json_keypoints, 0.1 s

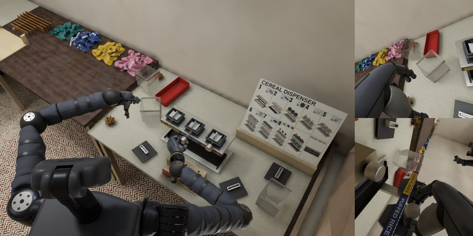R 561 -199 193, 80 -47 -38, 50 86 -1, 27, tips 15 26 124, 24 66 125, 6 69 125, -10 43 55, -22 42 50. L 651 69 308, 0 1 -100, -100 3 0, 77, tips 15 -1 124, 24 -92 126, 6 -93 126, -10 -40 66, -22 -39 59. Base. Camera -195 -320 1337, 61 11 -78, 12 -99 -5
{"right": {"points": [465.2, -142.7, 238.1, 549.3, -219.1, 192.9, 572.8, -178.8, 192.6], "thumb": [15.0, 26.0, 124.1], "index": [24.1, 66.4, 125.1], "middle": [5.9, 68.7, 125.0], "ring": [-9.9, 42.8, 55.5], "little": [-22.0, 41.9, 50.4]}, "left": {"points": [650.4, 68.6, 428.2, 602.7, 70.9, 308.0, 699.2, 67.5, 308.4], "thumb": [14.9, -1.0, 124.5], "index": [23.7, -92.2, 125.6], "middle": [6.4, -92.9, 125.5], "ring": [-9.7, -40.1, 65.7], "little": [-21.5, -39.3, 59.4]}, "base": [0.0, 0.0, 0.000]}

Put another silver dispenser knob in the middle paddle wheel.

{"right": {"points": [469.4, -145.2, 238.4, 557.5, -214.8, 193.1, 573.2, -187.7, 193.0], "thumb": [19.2, 65.3, 107.0], "index": [20.4, 43.1, 116.1], "middle": [5.4, 48.1, 116.3], "ring": [-10.0, 43.0, 55.2], "little": [-21.3, 41.1, 50.9]}, "left": {"points": [650.5, 68.6, 428.0, 602.7, 70.9, 307.8, 699.2, 67.6, 308.2], "thumb": [14.9, -1.1, 124.5], "index": [23.8, -92.0, 125.6], "middle": [6.4, -92.7, 125.5], "ring": [-9.8, -40.7, 64.9], "little": [-21.3, -39.2, 58.8]}}
